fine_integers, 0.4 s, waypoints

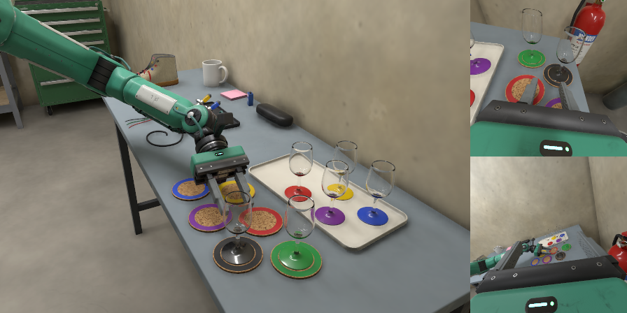R 516 -15 392, 45 89 -7, 86 -46 -23, 110. L 588 401 49, 71 -55 -45, -61 -80 1, 44. Camera 866 -92 468, -43 76 -48, 87 49 -1
51609,-1470,39160,-16656,-7699,-13437,11000,58753,40117,4946,22883,-7665,14138,4389

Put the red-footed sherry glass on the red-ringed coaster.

51657,-1478,39147,-16650,-7690,-13447,11000,57023,56180,4353,24051,-5804,14877,4389
